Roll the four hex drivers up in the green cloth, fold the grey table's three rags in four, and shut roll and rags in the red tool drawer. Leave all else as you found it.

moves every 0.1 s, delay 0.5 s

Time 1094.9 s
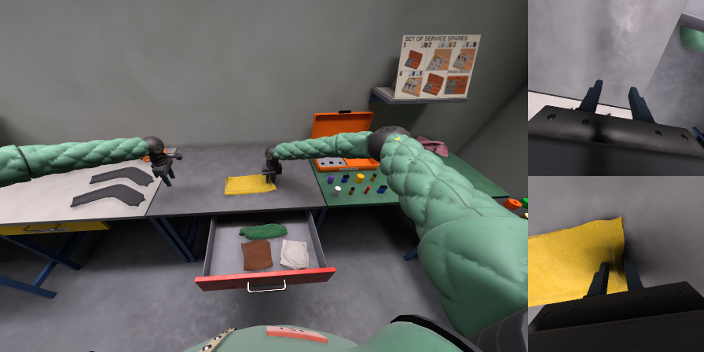C544 R510689437496600499599504514028e600573366 L381659409500600500507500400047e328554304 E495544

R499503497
R499503498500500499496
R498503498
R499503497500500500496
R499503497
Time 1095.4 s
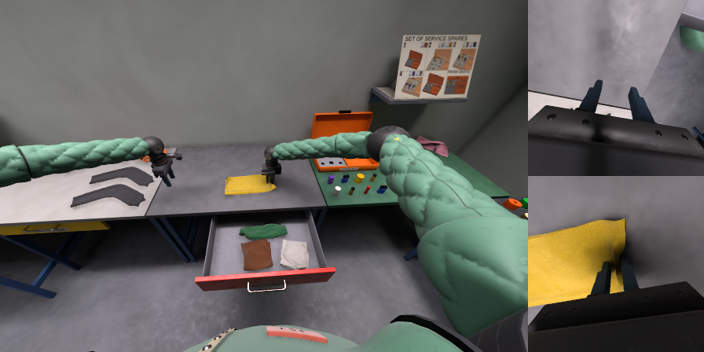C544 R509689437496600499599504514016e599573366 L381659409500600500507500400047e328554304 E495544

R499503497500500500495
hold
R499504497
R498504498
hold
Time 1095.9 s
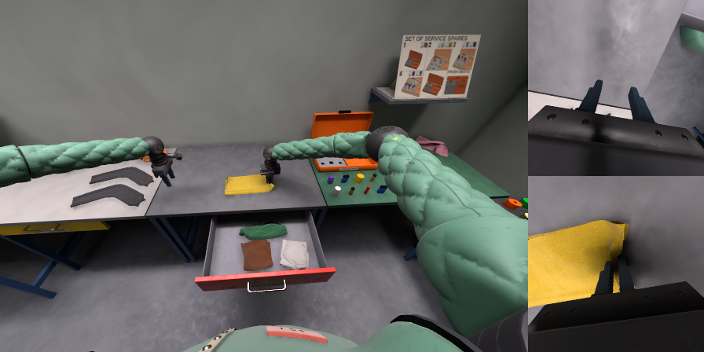C544 R508689437496600500599504514011e599573366 L381659409500600500507500400047e328554304 E495544

hold
hold
hold
hold
R500503497
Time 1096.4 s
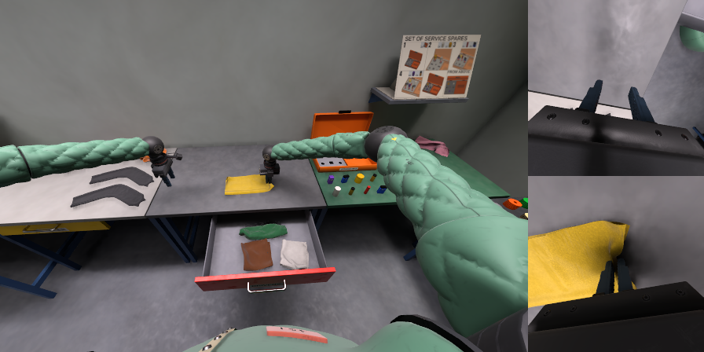C544 R507689437496600500599504514008e597573367 L381659409500600500507500400047e328554304 E495544

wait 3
R501501498
R501498498500500499500
R500493498500501499500e489499503
R499486497500501498500
R498480498501501498500
R496478498501501497500
R495478498500501497500
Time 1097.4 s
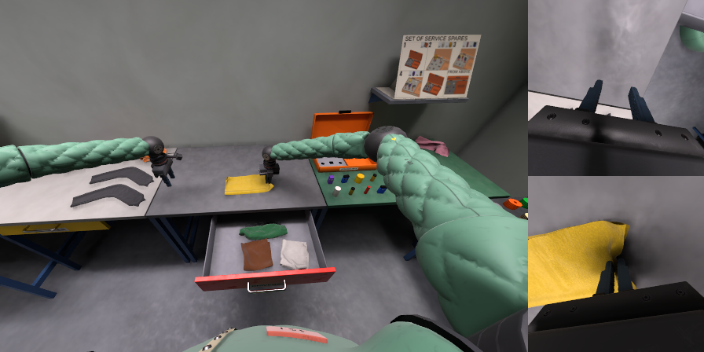C544 R507688437496600500599504514007e597573367 L381659409500600500507500400047e328554304 E495544

R493479498500500497500
R493482498500500497500
R493485498500500497500
R495488499
R497492499500500499500e486500503
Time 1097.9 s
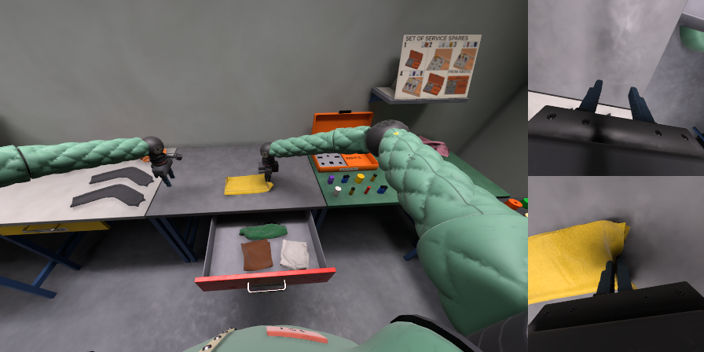C544 R505681436500600500599500512007e597567368 L381659409500600500507500400047e328554303 E495544

hold
hold
R502499498
hold
hold
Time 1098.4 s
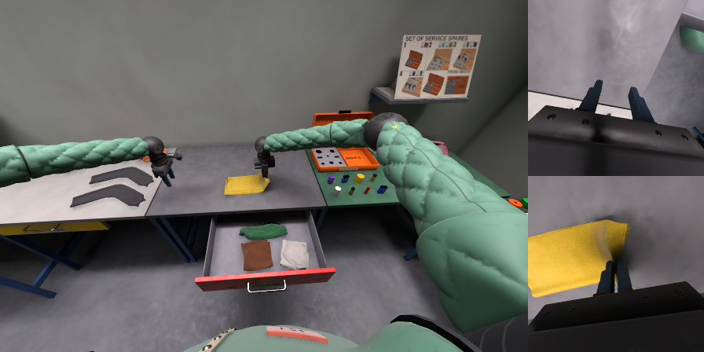C544 R502674435505600500599495512007e594563369 L382659409500600500507500400047e328554303 E495544

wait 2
R500497499
R498495499501500499500
R495491498
R492488498500500498500
R490485498500500497500
R487484497501500497500
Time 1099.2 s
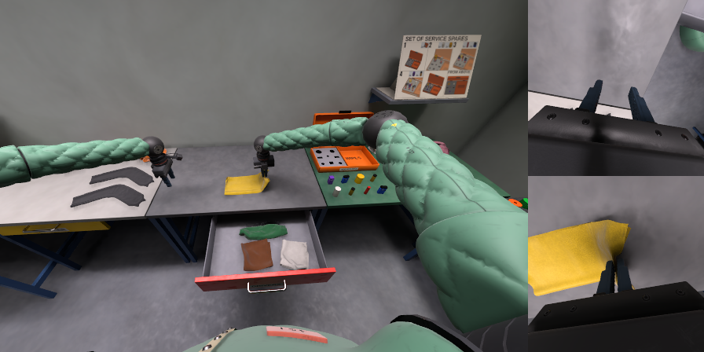C544 R502674435505600500599495512007e593562369 L382659409500600500507500400047e328554303 E495544

R486485497501500497500
R486487497500500497500
R486489497500500496500
R485490497501500496500e470498505
R484491497501500495500
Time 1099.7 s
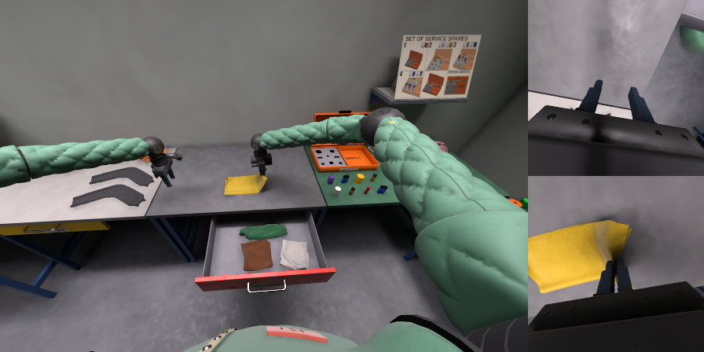C544 R497669435508600501599491512007e589559370 L381659409500600500507500400047e328554303 E495544

R483491497501500495500
R482492496501500495500
R483493497501500495500
R483496497501500495500
R483498497500500494500
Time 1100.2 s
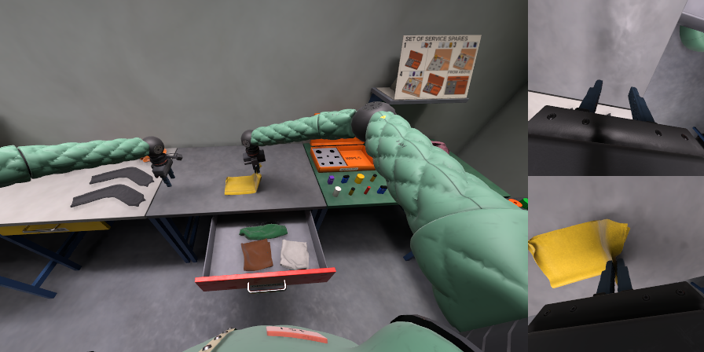C544 R490664434515599502598485512007e580555372 L382659409500600500507500400047e328554303 E495544

R483501496500500494500
R483503496501500495500e461509500
R484505496501500495500
R484506497501500495500
R484507497501500495500
